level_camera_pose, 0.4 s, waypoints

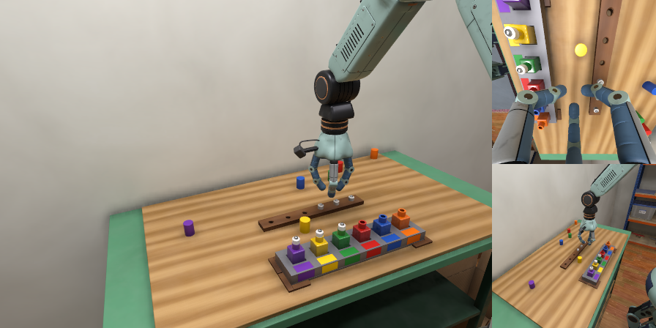R 189 391 685, 0 100 0, 17 0 98, 28, tips 0 -22 146, 19 10 146, -19 11 147. Base. Camera 1376, -3 42 91, 100 6 0
R547598421500600500517500598028t500500500i500500500m500500500 B500500500

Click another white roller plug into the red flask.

R547610438500600501518499598029t500499500i501501500
